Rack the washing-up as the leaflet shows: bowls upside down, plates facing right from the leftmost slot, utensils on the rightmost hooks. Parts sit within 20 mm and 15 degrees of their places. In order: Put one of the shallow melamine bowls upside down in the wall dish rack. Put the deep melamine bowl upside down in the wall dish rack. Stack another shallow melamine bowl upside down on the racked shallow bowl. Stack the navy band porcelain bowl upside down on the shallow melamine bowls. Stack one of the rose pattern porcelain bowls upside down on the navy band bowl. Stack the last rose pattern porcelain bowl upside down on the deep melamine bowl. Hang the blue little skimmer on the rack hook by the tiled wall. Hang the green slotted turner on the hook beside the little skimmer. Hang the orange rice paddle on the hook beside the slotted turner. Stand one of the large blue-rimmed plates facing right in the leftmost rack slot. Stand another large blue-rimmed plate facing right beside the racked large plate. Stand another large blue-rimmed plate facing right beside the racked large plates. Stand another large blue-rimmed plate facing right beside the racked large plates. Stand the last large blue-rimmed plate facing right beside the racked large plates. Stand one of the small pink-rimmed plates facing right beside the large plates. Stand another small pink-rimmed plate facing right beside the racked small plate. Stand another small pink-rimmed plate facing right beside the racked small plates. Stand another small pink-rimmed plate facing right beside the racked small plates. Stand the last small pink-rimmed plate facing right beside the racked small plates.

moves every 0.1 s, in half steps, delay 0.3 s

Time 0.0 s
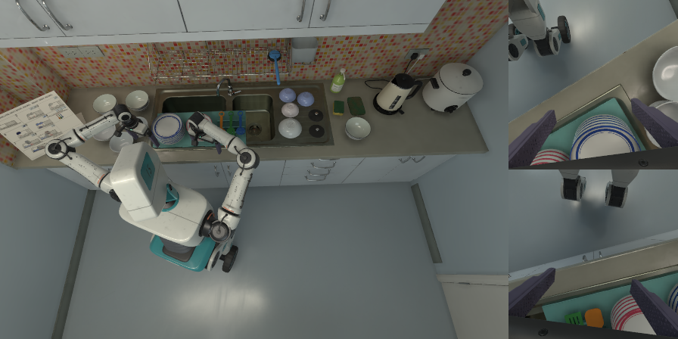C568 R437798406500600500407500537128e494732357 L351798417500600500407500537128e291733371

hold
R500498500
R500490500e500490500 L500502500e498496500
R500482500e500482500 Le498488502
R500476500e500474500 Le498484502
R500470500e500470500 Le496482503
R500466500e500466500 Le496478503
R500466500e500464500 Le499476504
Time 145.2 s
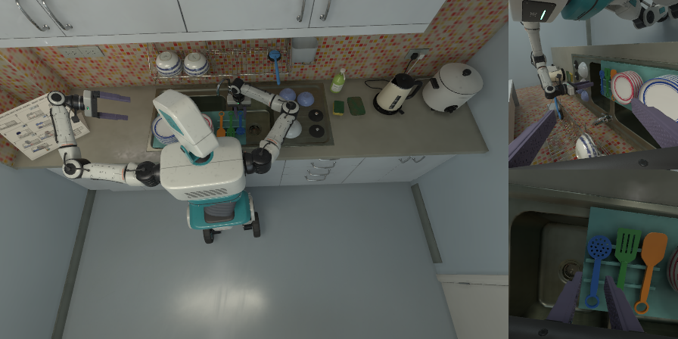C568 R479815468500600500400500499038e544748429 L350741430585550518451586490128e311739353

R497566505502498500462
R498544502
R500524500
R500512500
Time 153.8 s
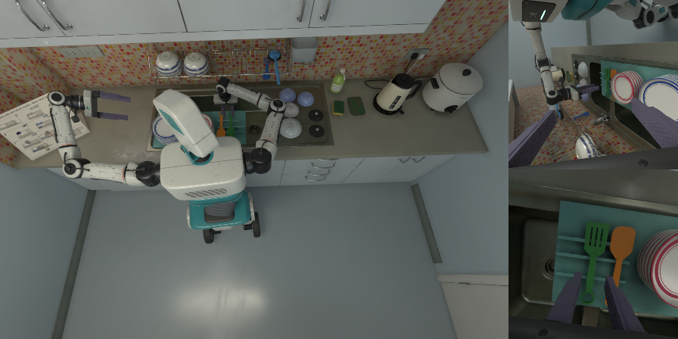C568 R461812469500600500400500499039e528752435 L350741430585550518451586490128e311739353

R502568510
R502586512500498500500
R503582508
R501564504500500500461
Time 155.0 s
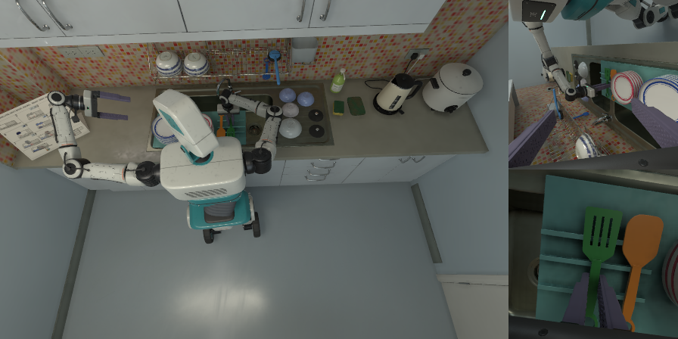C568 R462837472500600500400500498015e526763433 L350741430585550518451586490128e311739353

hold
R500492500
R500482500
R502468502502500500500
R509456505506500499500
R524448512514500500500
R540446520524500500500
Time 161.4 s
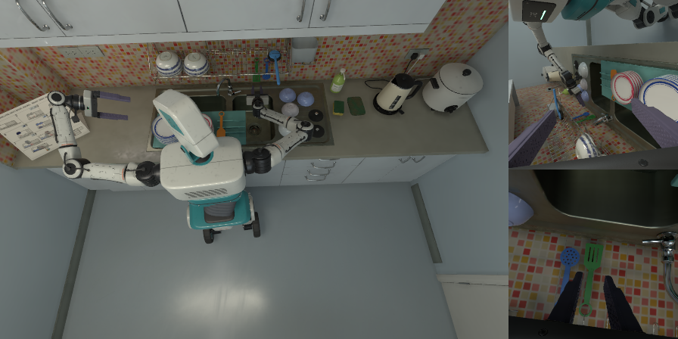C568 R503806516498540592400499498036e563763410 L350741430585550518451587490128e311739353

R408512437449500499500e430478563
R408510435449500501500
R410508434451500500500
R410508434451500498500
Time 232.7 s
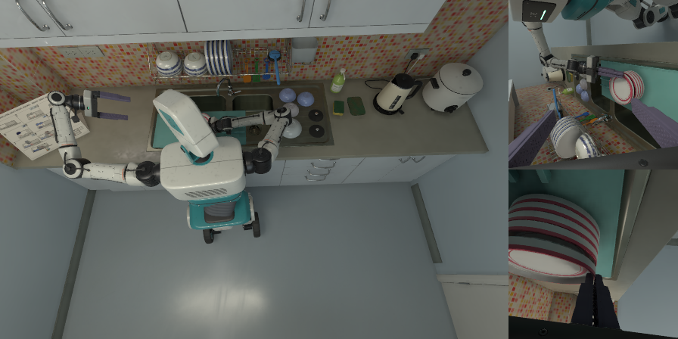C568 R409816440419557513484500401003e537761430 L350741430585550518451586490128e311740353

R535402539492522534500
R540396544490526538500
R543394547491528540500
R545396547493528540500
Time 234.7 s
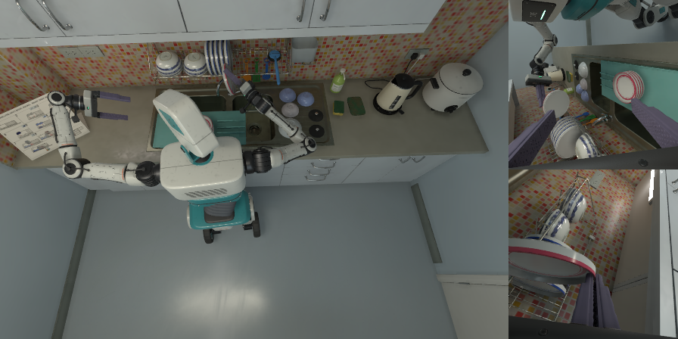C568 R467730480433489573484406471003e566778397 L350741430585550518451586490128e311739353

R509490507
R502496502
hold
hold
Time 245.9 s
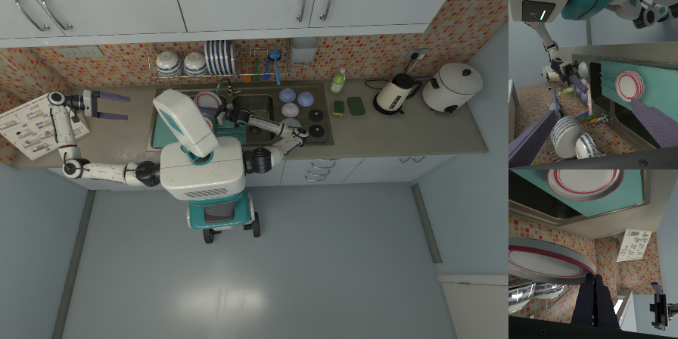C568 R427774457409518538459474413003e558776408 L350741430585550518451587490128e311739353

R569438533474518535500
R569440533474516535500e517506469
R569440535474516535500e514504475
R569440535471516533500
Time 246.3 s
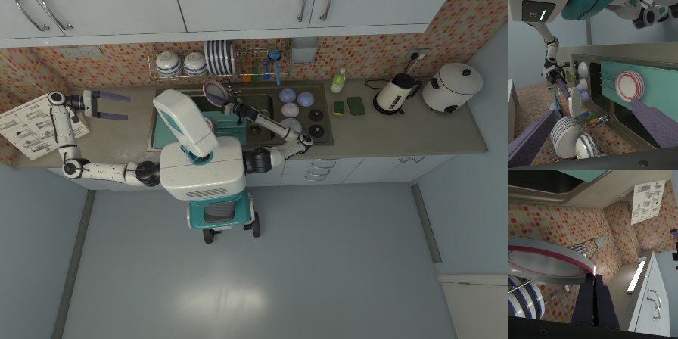C568 R440757465414502550456449426003e563779400 L350741430585550518451587490128e311739353

R569442533471518533500
R571442533472518535500
R571442534472516535500
R569444535473516533500
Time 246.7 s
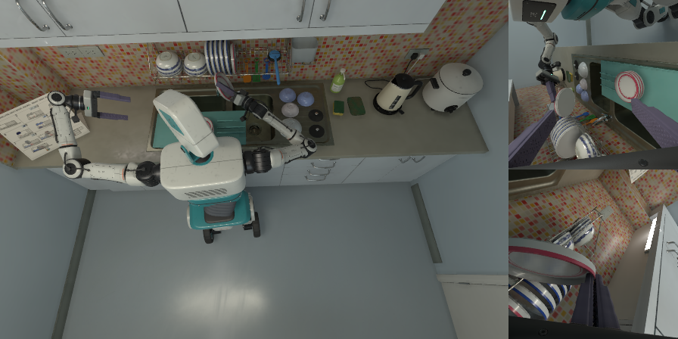C568 R456744473421493561465423446003e567779394 L350741430585550518451586490128e311740353

R564450530477516530500
R555456525480514526500
R538468518485510519500
R522480512490506512500
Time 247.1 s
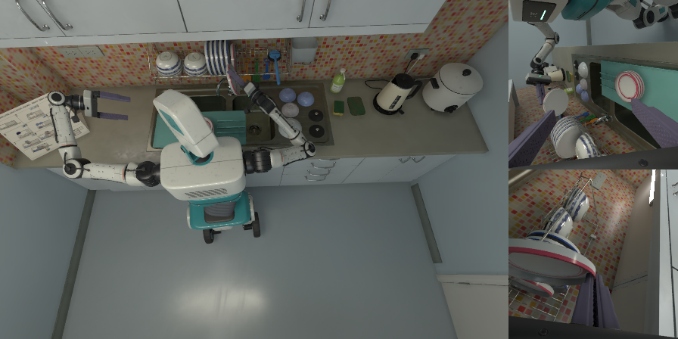C568 R472731480432489573482407469003e565782393 L350741430585550518451586490128e311740353

R511490506497502507500
hold
hold
hold
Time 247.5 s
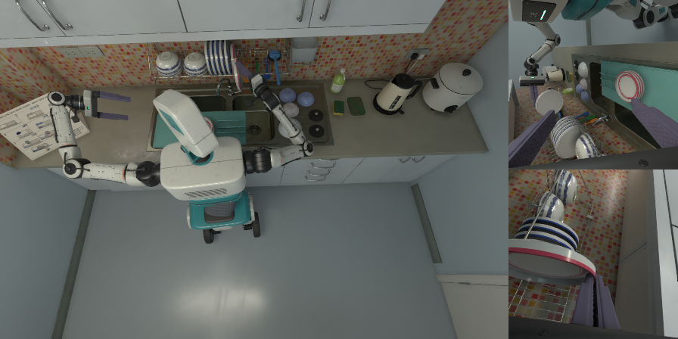C568 R481724484440489579494402482003e563783396 L350741430585550518451586490128e311740353

hold
R499496520496500503500
R500490547491500506500
R500486569487500506500
R502484583485500509500
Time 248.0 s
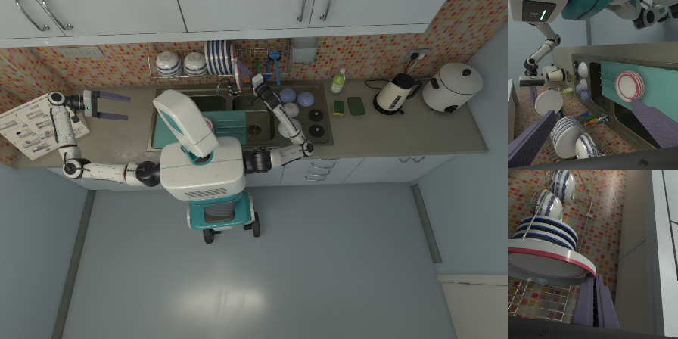C568 R481724484440489579495402482003e563783396 L350741430585550518451586490128e311740353

R501488587485500509500
R499494587485502507500
R496502586486502502500
R496510582486502500500
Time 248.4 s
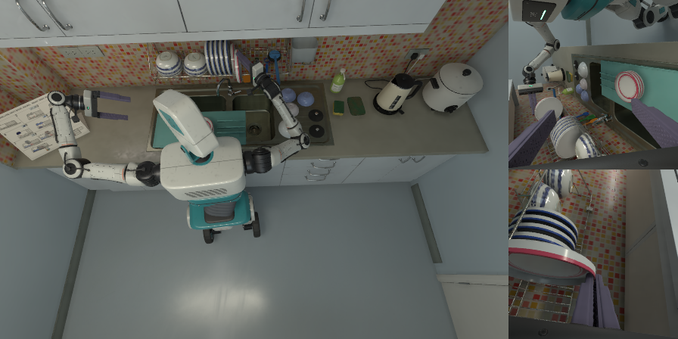C568 R481721499440493580500400492003e558779407 L350741430585550518451586490128e311740353

R497518576486502500500
R498526569484502501500
R498532561480500499500
R499536555478500500500
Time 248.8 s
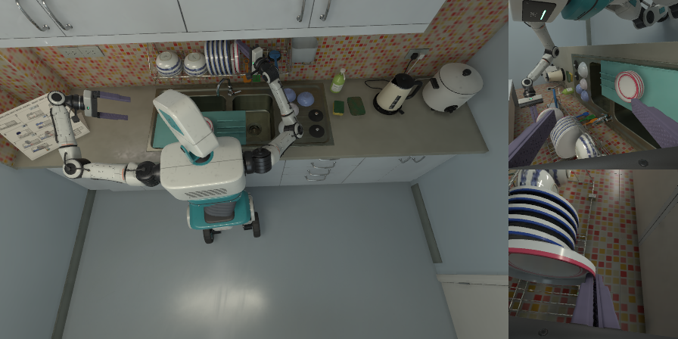C568 R480721518440501580503400503003e550773418 L350741430585550518451586490128e311740353

R501538551478502500500
R502538544476502500500
R503540532476502500500
R504540522478502502500
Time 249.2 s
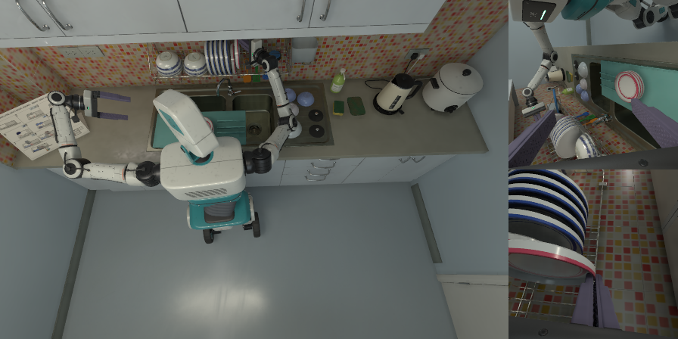C568 R480728532440513579502402518003e542767425 L350741430585550518451586490128e311740353

R503538518480502501500
R500536512484502501500
R501528506490502502500
R500520502
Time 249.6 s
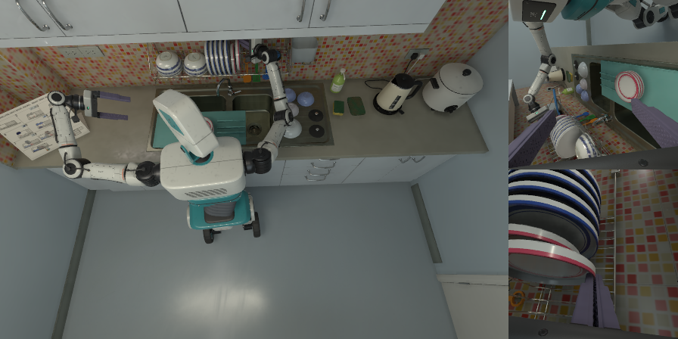C568 R480737540441527576503407535003e537762429 L350741430585550518451586490128e311740353

R500516500
R498514500e507504495
R498510500
R496510501
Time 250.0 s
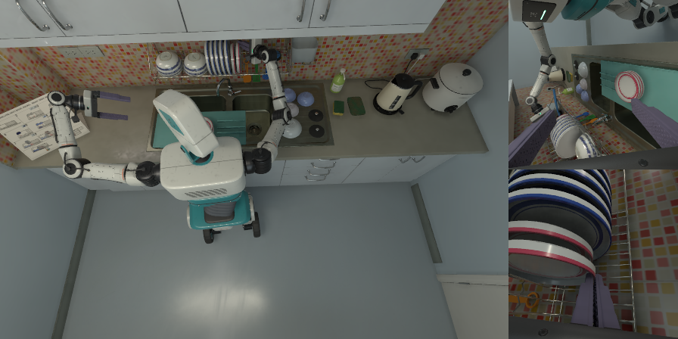C568 R480744542441533574504410543003e536762430 L350741430585550518451586490128e311740353

R494510501498500498500
R492510499
R494510499498500498500
R494510501
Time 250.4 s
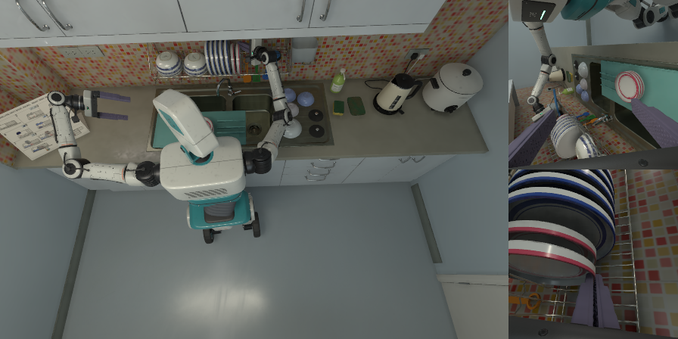C568 R480745542441532575505409542003e537763429 L350741430585550518451586490128e311739353

hold
hold
hold
R498506500
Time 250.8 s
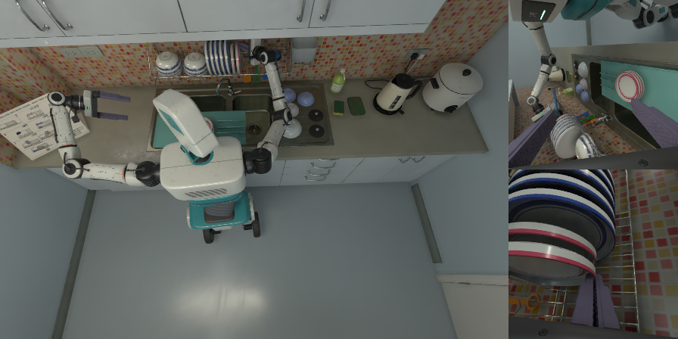C568 R479745542442532575504410542003e536762430 L350741430585550518451586490128e311739353

R500502500500500500517
hold
hold
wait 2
R508498499
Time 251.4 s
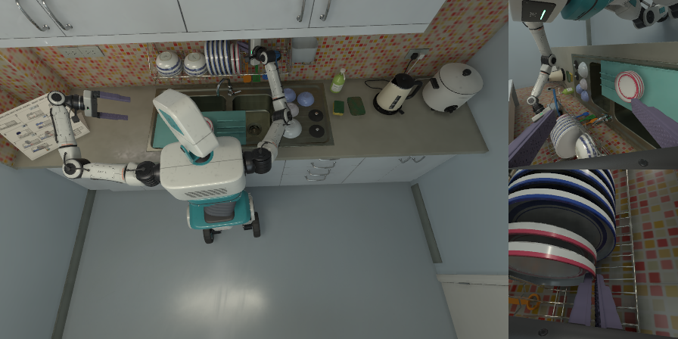C568 R479745542442532574504410542017e536762430 L350741430585550518451586490128e311739352

R517496493
R527492481504500499500
R531484468512500498500
R525464443524498498500
R512448417534496496500
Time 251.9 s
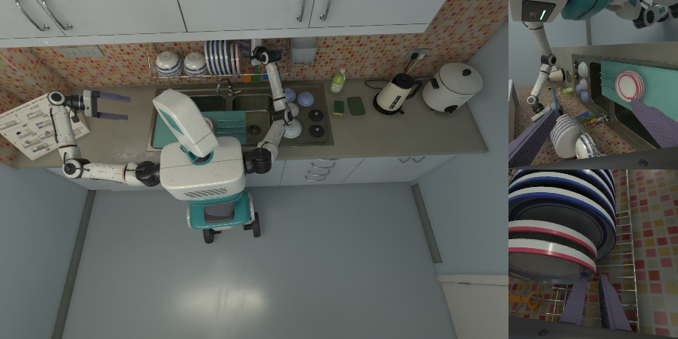C568 R481745541442532575504410542020e537763429 L350741430585550518451586490128e311739353

R503440398542496495500
R494442392543496493500
R474464397542490485500
R453492407543484476500
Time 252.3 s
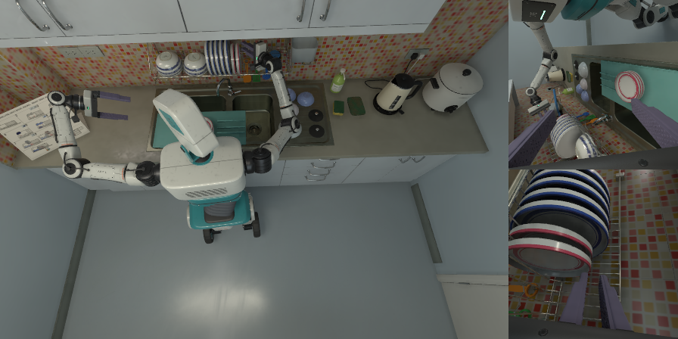C568 R486738529442521579502404526020e548770420 L350741430585550518451587490128e311739353

R431526417539480467500e529516458
R414552423538478459500
R406562427537476455500
R406564427535476453500
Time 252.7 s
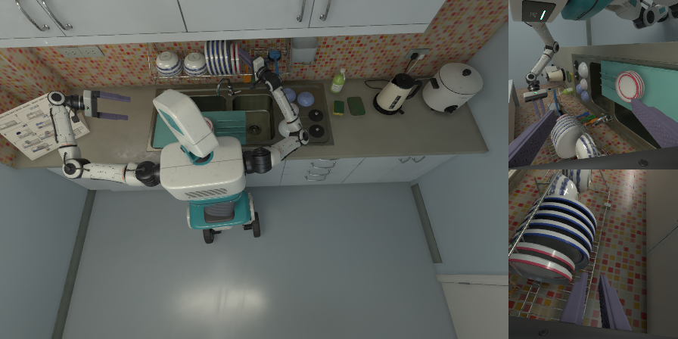C568 R481730506438501578489401493020e558777407 L350741430585550518451587490128e311739353

R408566425535476453500
R408566425535474453500
R408566426535474453500
R410568426535476455503
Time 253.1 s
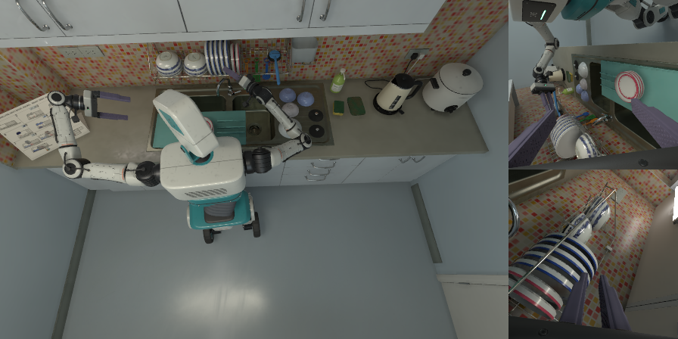C568 R461743489426504567462416463020e561779403 L350741430585550518451586490128e311739353

R414572425533474456500
R418580427529470456500
R427590427523462457500
R435598428519458458500
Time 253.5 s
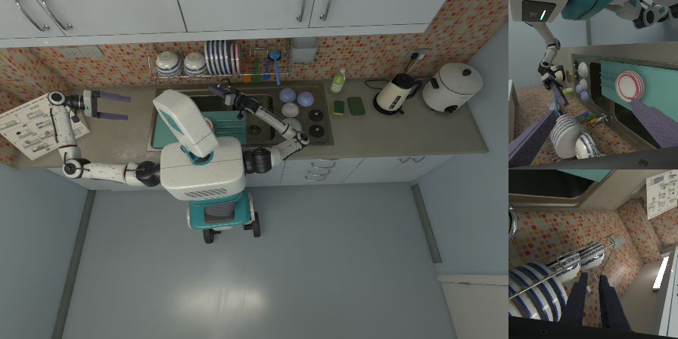C568 R441758472418515555446447434020e557781406 L350741430585550518451586490128e311739353

R441604427517456458500
R445606428515456459500
R455602437512460463500
R465600447509466470500
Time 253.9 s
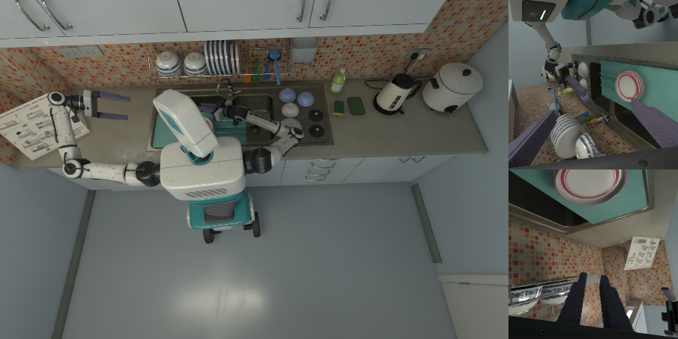C568 R424778456413533537455479413023e551779413 L350741430585550518451586490128e311739353

R482594467507478481500
R497582482503490491500
R503560493
R504538499500500498500
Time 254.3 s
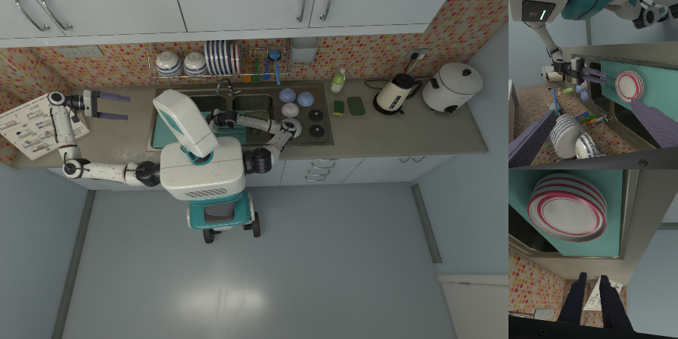C568 R414801442417554515481498402023e542779420 L350741430585550518451586490128e311739353

R504518501
R502506500
hold
hold
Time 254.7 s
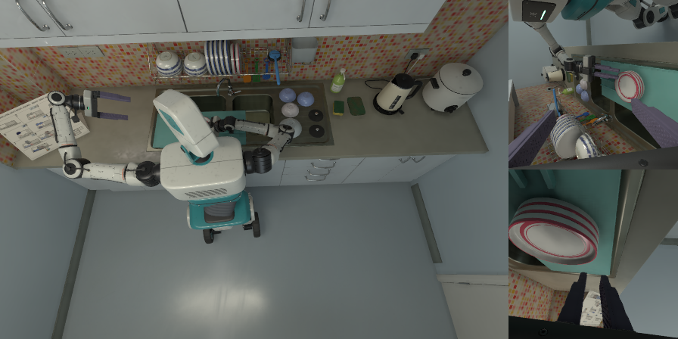C568 R413815440419557512485500401023e541783417 L350741430585550518451586490128e311739353

R496506501
R490516502
R484528503e486508502
R482536503
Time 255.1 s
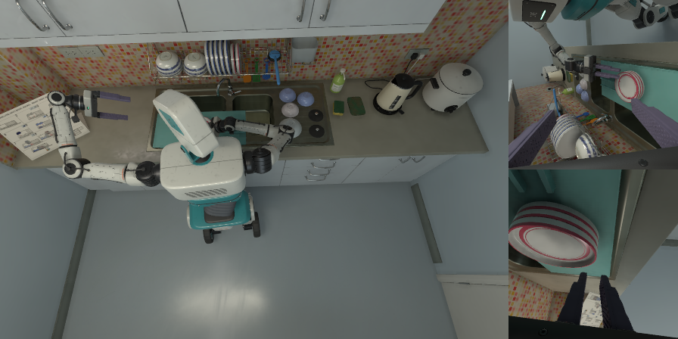C568 R414816440419558512485500401023e542783417 L350741430585550518451586490128e311739353

R486536502
R490532500
R494522501
R500514502
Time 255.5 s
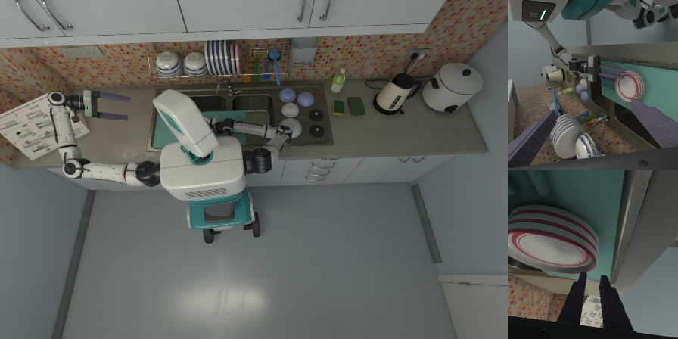C568 R411821440419558512485500401023e539785417 L350741430585550518451586490128e311739353

hold
hold
R500500500500500500477
hold
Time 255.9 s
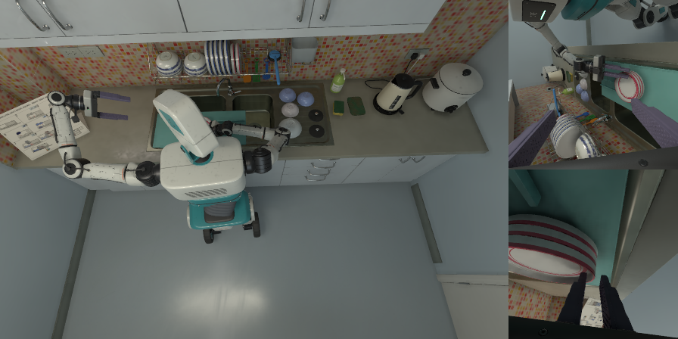C568 R409827440419558512485500401023e537787416 L350741430585550518451586490128e311739353

hold
hold
hold
hold
R500492500
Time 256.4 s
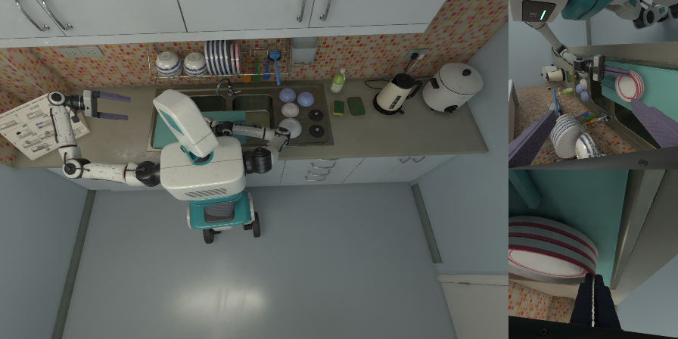C568 R409827440419558512485500401003e537787416 L350741430585550518451586490128e311739353

R500480500
R503462504501502504500
R507448507499504506500
R517430515498510513500
